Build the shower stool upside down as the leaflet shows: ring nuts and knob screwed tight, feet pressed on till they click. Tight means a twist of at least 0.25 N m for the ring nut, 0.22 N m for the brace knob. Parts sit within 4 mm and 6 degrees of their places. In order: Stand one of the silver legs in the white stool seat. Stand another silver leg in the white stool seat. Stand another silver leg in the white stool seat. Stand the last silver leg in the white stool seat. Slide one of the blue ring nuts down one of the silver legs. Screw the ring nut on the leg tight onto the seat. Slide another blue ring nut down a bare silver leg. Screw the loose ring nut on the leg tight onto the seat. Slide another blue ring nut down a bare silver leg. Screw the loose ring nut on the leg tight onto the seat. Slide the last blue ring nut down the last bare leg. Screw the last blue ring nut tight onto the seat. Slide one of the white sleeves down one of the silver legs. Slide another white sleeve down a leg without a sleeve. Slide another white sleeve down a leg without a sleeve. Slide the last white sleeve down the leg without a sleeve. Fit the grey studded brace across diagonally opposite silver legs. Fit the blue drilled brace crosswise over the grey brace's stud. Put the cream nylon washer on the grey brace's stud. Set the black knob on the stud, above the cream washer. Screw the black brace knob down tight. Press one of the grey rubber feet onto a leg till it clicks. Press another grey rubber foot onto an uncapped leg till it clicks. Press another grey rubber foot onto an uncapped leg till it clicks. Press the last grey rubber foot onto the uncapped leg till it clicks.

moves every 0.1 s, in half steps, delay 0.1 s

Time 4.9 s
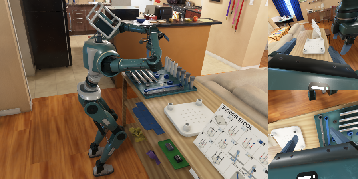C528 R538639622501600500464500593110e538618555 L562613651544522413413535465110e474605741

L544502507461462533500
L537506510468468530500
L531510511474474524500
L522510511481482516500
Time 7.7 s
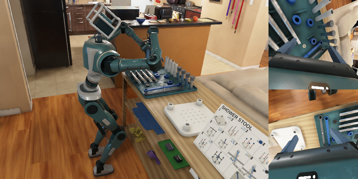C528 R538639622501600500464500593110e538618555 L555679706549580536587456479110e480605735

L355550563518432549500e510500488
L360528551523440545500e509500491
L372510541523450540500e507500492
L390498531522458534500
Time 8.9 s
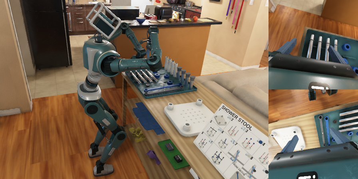C528 R538639622501600500464500593110e538618555 L510684721475571566594500535110e482605733

L501582497500502500460
L503604496500502500460
L504594494499502498460e530558485
L500560496499500498460e519536488
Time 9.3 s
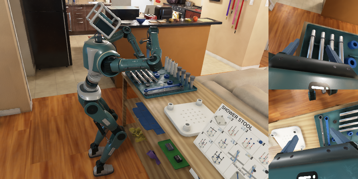C528 R539639622501600500464500593110e538618555 L510703720475571566594500535083e488617731

L501522497499500498461
L500504500500500500500
hold
hold
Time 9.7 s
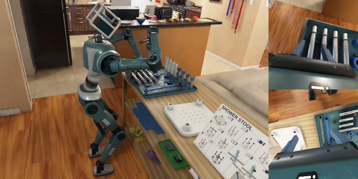C528 R538639622501600500464500593110e538618555 L510706720475571566594500535047e489619730

hold
hold
L502544499e507538501
L502584499e512574501
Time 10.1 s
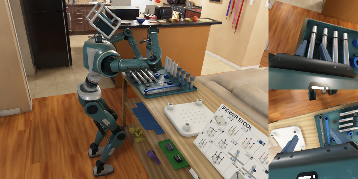C528 R538639622501600500464500593110e538618555 L510708720476571566594500535044e490621730

L499584498e511576499
L501550497e502550504
L501524497
L500510500
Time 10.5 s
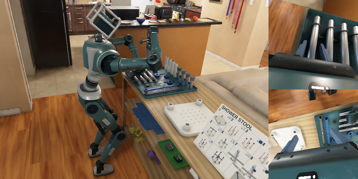C528 R538639622501600500464500593110e538617555 L510720720475571566594500535044e491632730

hold
L500500500499500498460
L500500500500500500460
L500500500500500500460
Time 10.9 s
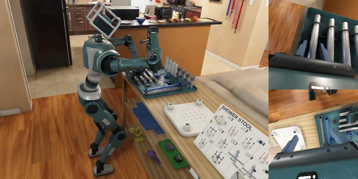C528 R538639622501600500464500593110e538618555 L511721720476571566594500535038e491633730

L500500500500500500467
hold
hold
L500492500
L502454499497500499500
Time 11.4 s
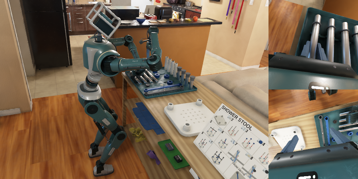C528 R538639622501600500464500593110e538618555 L511721720476571566594500535024e491633730

L506414495494500496500
L519406488485498492500
L529426478473494487500
L536446475469492482500
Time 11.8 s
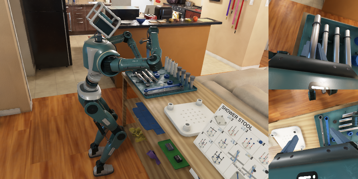C528 R538639622501600500464500593110e538618555 L512707719478575562594499535024e487624734

L540458473466494482500
L539466471466494482500e472480524
L541466470466494482500
L542464472466494482500
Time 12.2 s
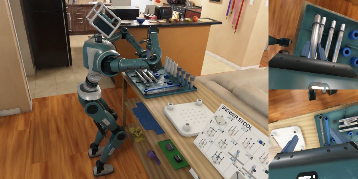C528 R538639622501600500464500593110e538618555 L520698713486590541592496540024e480618741

L542464472465494480500
L542464472465494480500
L537464472466494482500
L536464477466494482500
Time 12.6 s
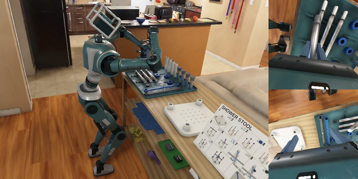C528 R538639622501600500464500593110e538618555 L529690707498598517589494545024e475617745

L529466483466494482500
L521466494465494480500
L511470503466494482500e448508535
L505470513466492482500e440512537
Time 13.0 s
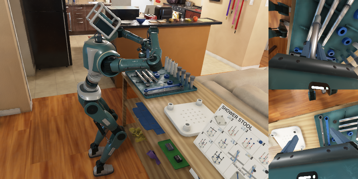C528 R539639622501600500464500593110e538618555 L535682703511599493586494550024e468620751

L498472519466494482500
L490474528465494480500
L486476534465494480500
L482476536466494482500
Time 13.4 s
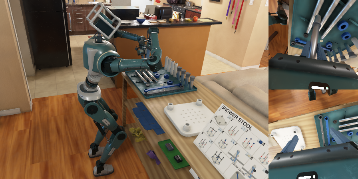C528 R539639622501600500464500593110e538618555 L534676709527591467583495556024e450625761

L482474539464494482500
L481474541464494482500
L482476540468494481500
L488484524480496488500
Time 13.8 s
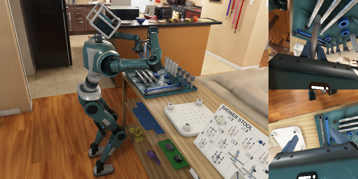C528 R538639622501600500464500593110e538618555 L531671716538577450580499560024e437630764

hold
hold
hold
hold
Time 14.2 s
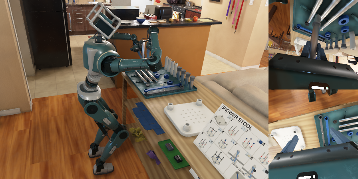C528 R539639622501600500464500593110e538618555 L529669719544571444579500561024e431632765

hold
B500498497
B502494487
B504487473
B506480458
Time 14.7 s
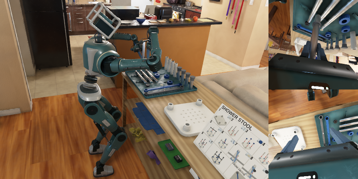C528 R539639618501600500466500594110e537618550 L532669716542570443581500559024e438632763

B508473446
B509469437
B510466430
B509464426
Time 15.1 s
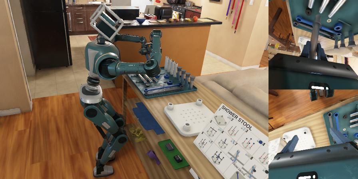C528 R543639596501600500480500598110e532618530 L549669694534571438588500548024e460632755

B509463425
B509465429
B509468433
B508472442
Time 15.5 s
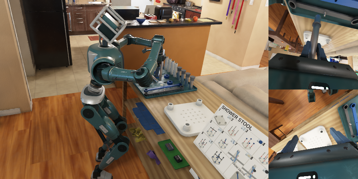C528 R541639561501600500501500600110e517618499 L568669655520571432596500528024e494632733

B507477453
B505484467
B503491481
L500500504 B502496490
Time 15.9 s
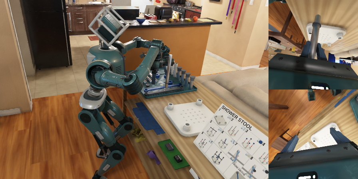C528 R537639537501600500515500599110e504618480 L577669627510571430599500514024e514632715

B504496488
B510492475
B516486459
B521481445
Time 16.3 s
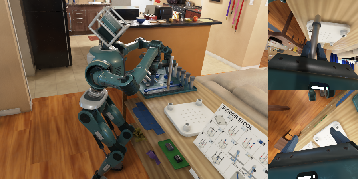C528 R535639532501600499519500598110e500618475 L579669620507570429600500510024e521632710

B523477435
B526474427
B527472424
B528472423
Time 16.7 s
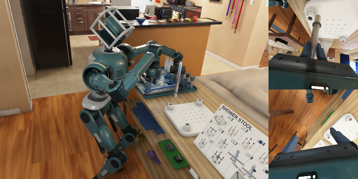C528 R530639507501600500536500593110e485618458 L589669586494571429600500492024e548632685

B526474427
B524476432
B521479440
B517484452
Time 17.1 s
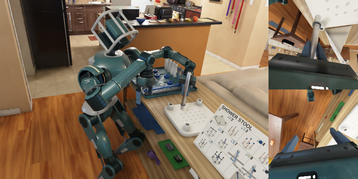C528 R517639476501600500557500582110e459618438 L592669539478571433595500469024e577632642

B512489467
B507494482
hold
hold
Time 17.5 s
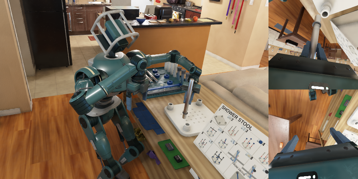C528 R510639466501600500564500577110e452618434 L590669522472571435592500461024e583632630

hold
hold
hold
hold
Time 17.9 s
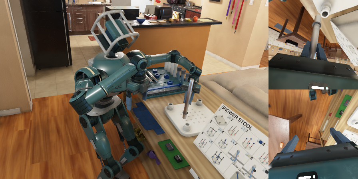C528 R510639467501600499564500577110e452618434 L591669523473571435592500461024e583632630

hold
L511512490
L522526482
L528534476
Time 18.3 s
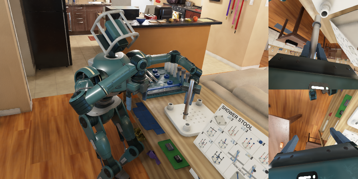C528 R510639467501600499564500577110e452618434 L592671521472571435592500461024e583633629

L527532477
L518524486
L507518496
L502520499
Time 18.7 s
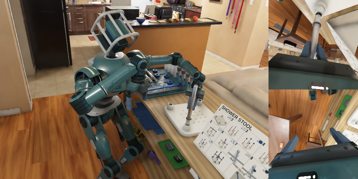C528 R510639466501600499564500577110e452618434 L596677518472571435592500461024e585635624

L500522500
L500516500
hold
hold
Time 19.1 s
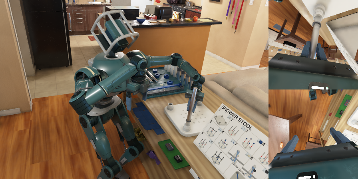C528 R510639467501600499564500577110e452618434 L596680518473571435592500461024e585636624

hold
L500514500
L500530500
L500540500
L500536500500500500520
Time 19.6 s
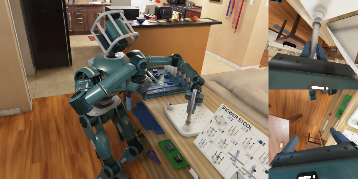C528 R510639467501600499564500577110e452618434 L596684518473571435592500461024e585637624

L500522500
L500508500
hold
hold
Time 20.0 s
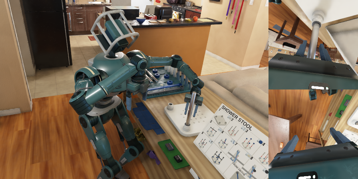C528 R510639467501600499564500577110e452618434 L597688518473571435592500461044e585639623

hold
hold
hold
hold
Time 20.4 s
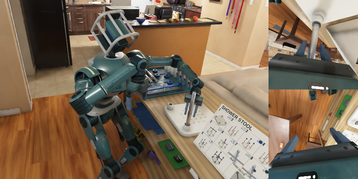C528 R510639467501600499564500577110e452618434 L596688518473571435592500461044e585639623

L513466529e492482524
L524432555e484472544
L524402555e483470542
L513396534e488470524
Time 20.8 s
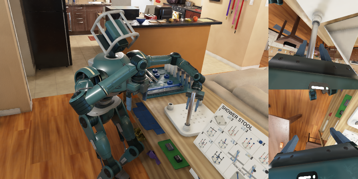C528 R510639467501600499564500577110e452618434 L600679525473571435592500461044e584636628

L507386514
L502386504
L501386497
L501386497
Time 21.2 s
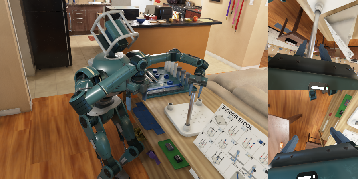C528 R510639467501600499564500577110e452618434 L601653528473571435592500461044e583629630

L502386499
L500394500e504460478
L499432498
L499474498
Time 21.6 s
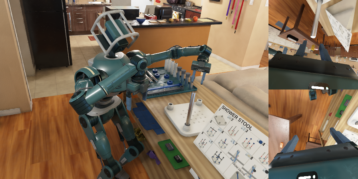C528 R510639467501600499564500577110e452618434 L601633528473571435592500461044e584624626

hold
hold
hold
hold
L500500500 B498502504
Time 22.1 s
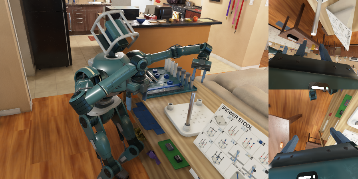C528 R510639467501600499564500577110e452618434 L601632528472571435592500461044e584622626

B492507516
B483513532
B475519548
B468524561
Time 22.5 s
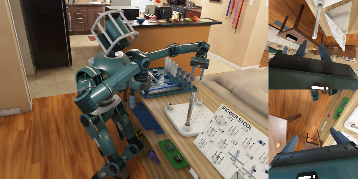C528 R515640474501600500559500581110e457618437 L601632541476571434594500467044e580622634

B464527568
B462529571
B464528569
B467525563
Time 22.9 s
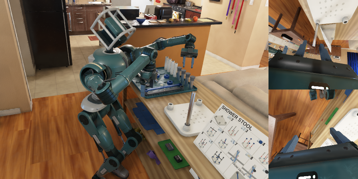C528 R526639504501600500542500591110e475618455 L597632587490571430599500486044e559622672

B472520553
B480515538
B490508521
B496504510
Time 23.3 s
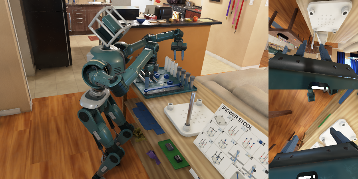C528 R529639526501600499529500596110e488618472 L589632617500570429600500500044e537622699

B497506511
B494513522
B489521535
B485527545
